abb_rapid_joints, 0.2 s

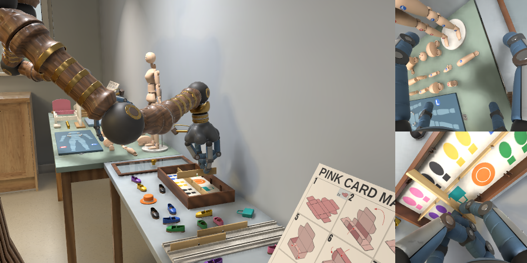R joints 30 44 -74 89 39 -96 43, 707 -75 85, 10 0 -99, 99 8 10, 0, tips 0 35 115, 9 -1 177, 0 -8 139, -9 -1 177. L joints 107 69 -129 144 8 -81 165, 447 467 180, 52 35 -78, 45 -89 -10, 195, tips 0 110 179, 110 0 179, 0 -110 179, -110 0 179. Torso joints 459. Base. Camera 279 -1301 500, 30 93 -21, 95 -31 0
T_ROB_R: MoveAbsJ [29.6,44.5,-74.3,88.8,38.8,-95.9,43.0], vmax, fine, tool0;
T_ROB_R: g_MoveTo 0.0;
T_ROB_R: Set_thumb [0.0,34.8,114.6];
T_ROB_R: Set_index [9.0,-0.9,177.1];
T_ROB_R: Set_middle [-0.3,-7.8,139.2];
T_ROB_R: Set_ring [-9.0,-0.9,177.1];
T_ROB_L: MoveAbsJ [107.1,69.1,-129.1,144.3,7.8,-81.4,165.1], vmax, fine, tool0;
T_ROB_L: g_MoveTo 195.4;
T_ROB_L: Set_thumb [0.0,109.7,178.8];
T_ROB_L: Set_index [109.8,0.0,178.8];
T_ROB_L: Set_middle [0.0,-109.8,178.8];
T_ROB_L: Set_ring [-109.8,0.0,178.8];
Set_torso [459.3];
Set_base [0.0,0.0,0.0];

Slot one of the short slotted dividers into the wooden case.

T_ROB_R: MoveAbsJ [26.8,44.2,-74.2,88.1,38.4,-95.0,45.3], vmax, fine, tool0;
T_ROB_R: Set_thumb [0.0,34.3,120.8];
T_ROB_R: Set_index [-5.8,-0.9,167.8];
T_ROB_R: Set_middle [0.0,-15.3,128.0];
T_ROB_R: Set_ring [5.8,-0.9,167.4];
T_ROB_L: MoveAbsJ [107.0,69.1,-129.2,144.3,7.7,-81.4,165.1], vmax, fine, tool0;
Set_base [-0.1,0.0,0.0];
